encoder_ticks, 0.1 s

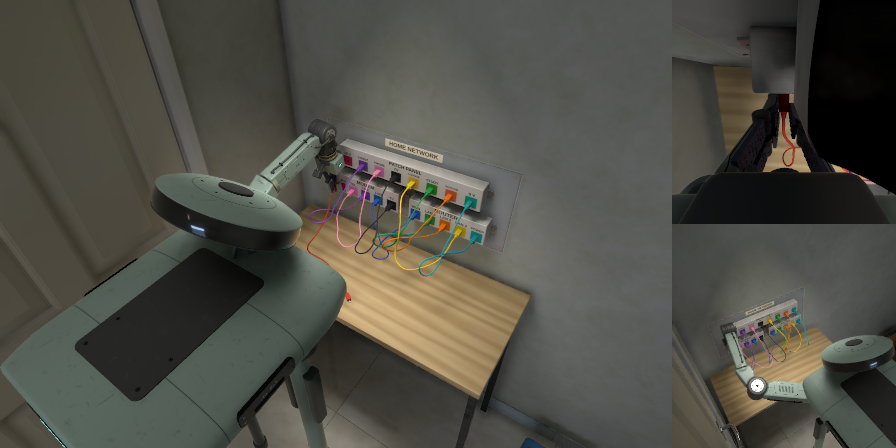R joints -66 100 75 72 -93 -95 -8, 797 296 203, 21 0 -98, 1 -100 0, 12. Torso joints 589. Base. Camera -209 -505 1123, 59 48 -65, 59 -81 -6
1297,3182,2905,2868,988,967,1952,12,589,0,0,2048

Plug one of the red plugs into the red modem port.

1306,3182,2912,2858,987,983,1960,0,590,0,0,2048
